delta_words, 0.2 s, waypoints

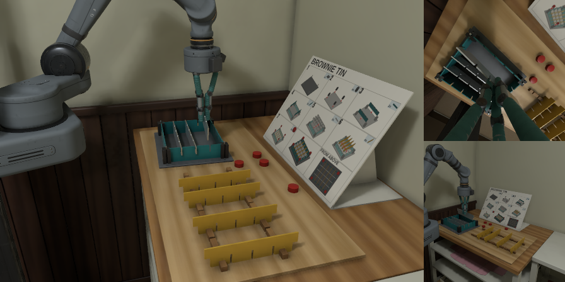R -26 357 977, 0 100 -1, 99 0 11, 7. Base. Camera 470, 0 41 91, 100 0 0

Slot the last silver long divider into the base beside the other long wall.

R left 3 down 10 away 18 ccw 5 close 7
